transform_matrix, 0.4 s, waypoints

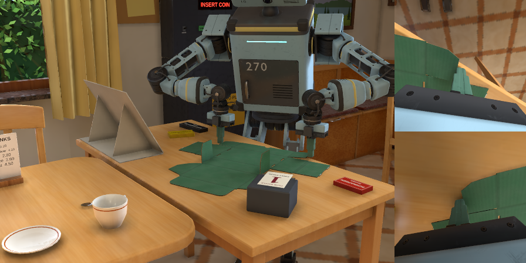R 302 -157 12, 0 -1 -100, 24 97 -1, 0. L 396 233 21, 1 1 -100, 23 97 1, 0. Base. Camera 2043 402 541, -90 -34 -26, -35 94 -1
right matrix: -0.970 0.244 -0.003 0.302 0.244 0.970 -0.013 -0.157 0.000 -0.013 -1.000 0.012; gripper: 0.000
left matrix: -0.972 0.235 0.010 0.396 0.235 0.972 0.010 0.233 -0.008 0.012 -1.000 0.021; gripper: 0.000
base: 0.000 0.000 0.000

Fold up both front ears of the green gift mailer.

right matrix: -0.972 0.235 -0.007 0.304 0.235 0.972 0.007 -0.153 0.008 0.005 -1.000 0.010
left matrix: -0.973 0.230 0.008 0.390 0.230 0.973 -0.004 0.206 -0.008 -0.002 -1.000 0.062; gripper: 0.001
